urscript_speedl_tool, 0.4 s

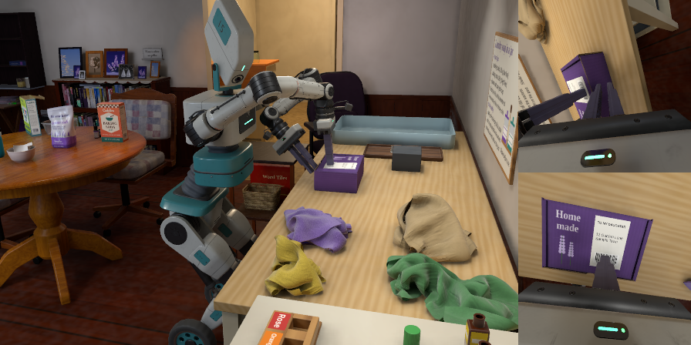R 245 523 1703, 11 99 -3, -28 0 -96, 0. L 183 553 1725, 61 71 -36, -61 70 36, 14. Base. Camera 609, -1 31 95, 100 3 0

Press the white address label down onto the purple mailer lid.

speedl(in_tool([0.010, 0.023, -0.061, 0.03, 0.02, 0.01]), a=5) # right
rq_move(195) # right
speedl(in_tool([-0.039, -0.002, -0.078, -0.12, -0.01, 0.00]), a=5) # left
rq_move(195) # left
set_base([0.000, 0.000, 0.000])
